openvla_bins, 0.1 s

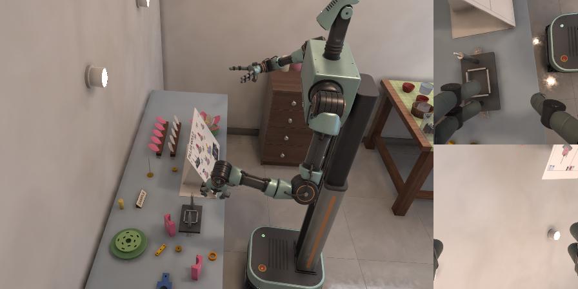R 121 -417 2152, -91 28 -30, 41 58 -70, 126, tips 0 -75 146, 12 74 147, -12 74 147. L -13 219 1586, -13 49 86, 96 29 -2, 51, tips 0 35 146, 12 -33 147, -12 -33 147. Base. Camera 2192, 5 -77 -64

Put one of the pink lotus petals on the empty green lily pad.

128 128 128 128 128 128 255 128 128 128 128 128 128 128 128 128 128 128 128 128 128 128 104 128 128 128 128 128 128 128 128 128 133 135 121
